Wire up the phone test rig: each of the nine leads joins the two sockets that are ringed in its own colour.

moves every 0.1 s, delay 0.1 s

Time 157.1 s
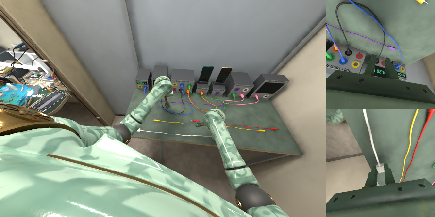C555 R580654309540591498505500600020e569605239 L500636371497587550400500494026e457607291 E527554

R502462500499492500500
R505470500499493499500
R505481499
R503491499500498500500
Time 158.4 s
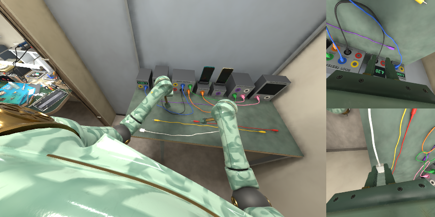C555 R582636309541591503492500600020e567606238 L500635371497587550400500494026e457607291 E527554

B520468546
B525461556
B528456563
B530453567
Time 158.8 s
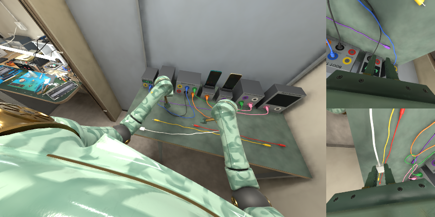C555 R582636309541591503492500600020e565606237 L500635371497587550400500494026e456607292 E527554

B531451570
B531452570
B530454567
B529456563
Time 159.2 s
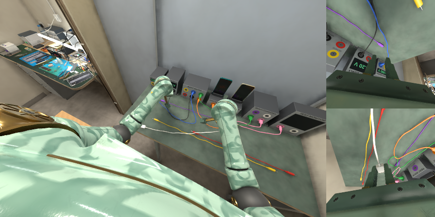C555 R582636309541591503492500600020e564606237 L500635371497587550400500494026e455607292 E527554

B525460556
B521466548
B516474537
B511483525
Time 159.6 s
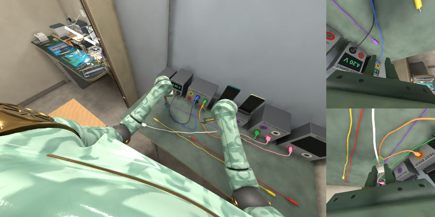C555 R582636309540591503492500600020e564606237 L500635371497587550400500494026e455607292 E527554

B505492512
hold
hold
hold
